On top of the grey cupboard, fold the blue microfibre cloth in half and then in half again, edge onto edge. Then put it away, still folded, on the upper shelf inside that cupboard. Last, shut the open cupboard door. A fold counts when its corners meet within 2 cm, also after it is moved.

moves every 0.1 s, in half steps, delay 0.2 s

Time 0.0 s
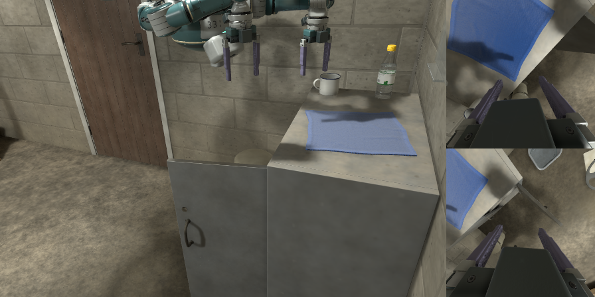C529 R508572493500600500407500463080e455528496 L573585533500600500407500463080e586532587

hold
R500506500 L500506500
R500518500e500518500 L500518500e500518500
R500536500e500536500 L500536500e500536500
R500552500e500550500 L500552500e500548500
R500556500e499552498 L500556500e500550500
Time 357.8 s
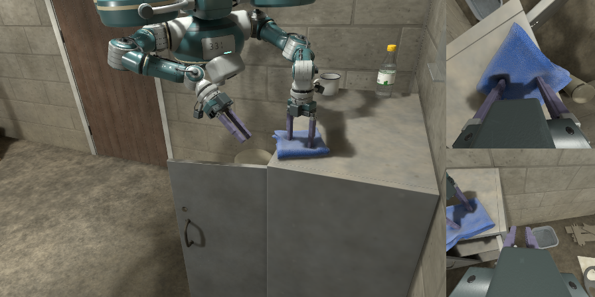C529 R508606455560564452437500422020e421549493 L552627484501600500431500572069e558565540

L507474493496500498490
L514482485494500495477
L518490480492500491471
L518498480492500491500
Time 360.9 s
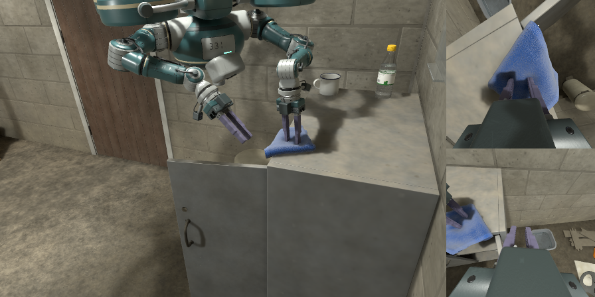C529 R509606455562562452442494418020e420550493 L547627487508599493427511568030e562566543

R509504499470472506500
R510504498470474506500
R510504498472474505500
R510504498472474505500
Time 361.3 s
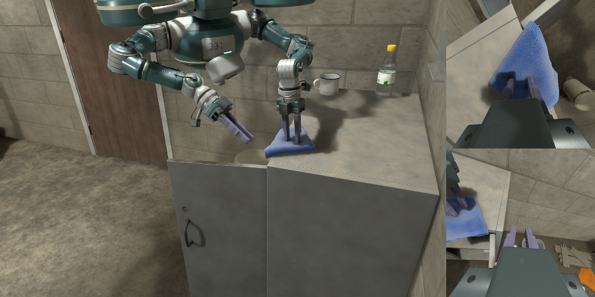C529 R511607455568555452458476413020e420552493 L547627487508599493427511568030e562566543

R510504498470472506500
R510504498470472506500
R510504500470474506500
R510504500472474505500
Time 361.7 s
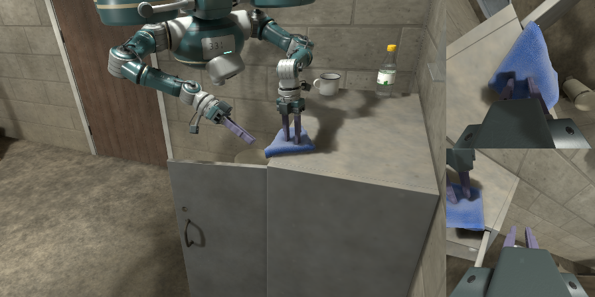C529 R513608454574549455475457413020e419555494 L547627487508599493427511568030e562566543

R512506499470474506500
R512508496469476504500
R515512497468478503500
R515516497467478501500
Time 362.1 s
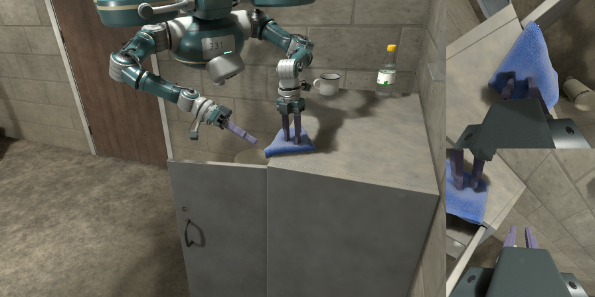C529 R515609454580543459492440420020e419559494 L547627487508599493427511568030e562566543

R518518497465480502500
R518518497464482501500
R518518497464482501500
R517520496464482501500
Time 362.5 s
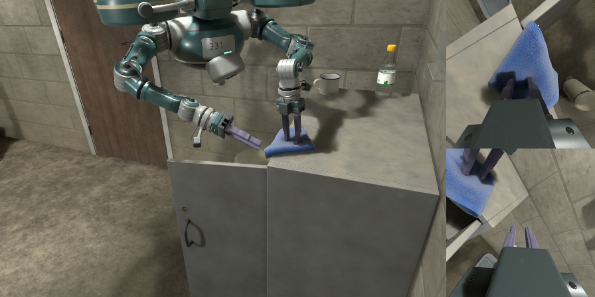C529 R518611453586536463504424436020e420568496 L547627487508599493427511568030e562566543

R517518496464480501500
R517520496464480501500
R515520497466482499500
R515520497466482499500
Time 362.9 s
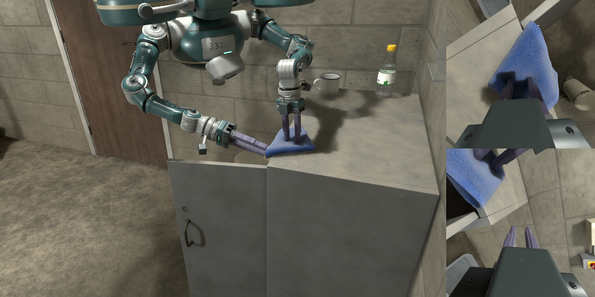C529 R522615452590528466512410457020e424580502 L547627487508599493427511568030e561566543

R515518497467482501500
R515518497465482502500
R513514498471486500500
R510512500480490499500
